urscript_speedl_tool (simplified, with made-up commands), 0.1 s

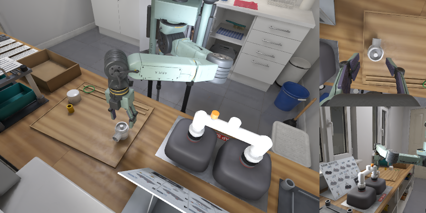R -104 534 441, 0 100 1, -95 0 32, 70. Base. Camera 659, 5 72 69, 100 -7 0

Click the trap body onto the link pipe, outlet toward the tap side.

speedl(in_tool([0.006, 0.025, 0.023, 0.00, 0.01, 0.27]), a=5)
rq_move(106)
set_base([0.000, 0.000, 0.00])
